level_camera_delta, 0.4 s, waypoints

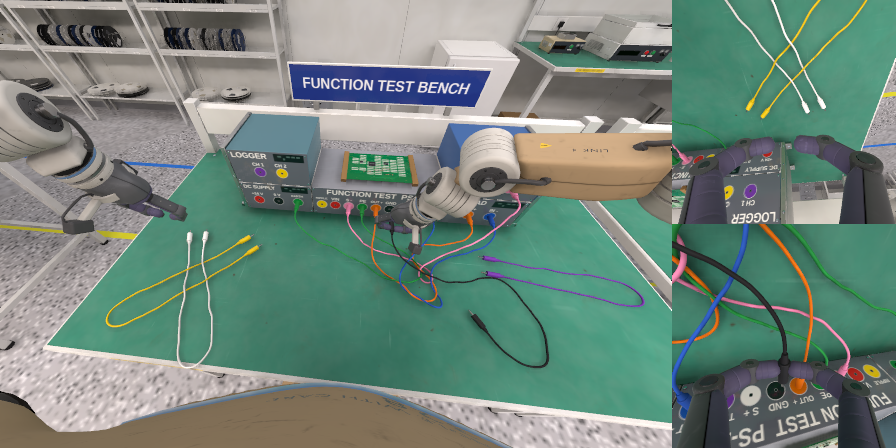R 145 467 374, -20 90 39, -97 -25 7, 6, tips 0 -11 129, 0 11 130. L -335 341 305, 6 96 29, -98 0 20, 19, tips 0 18 130, 0 -17 130. Base. Camera 1384, 0 77 64, 100 0 0

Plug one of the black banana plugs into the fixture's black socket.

R502520513501504501494t500515489i500475483 L500500500500500500499t500500500i500500500 B500500500
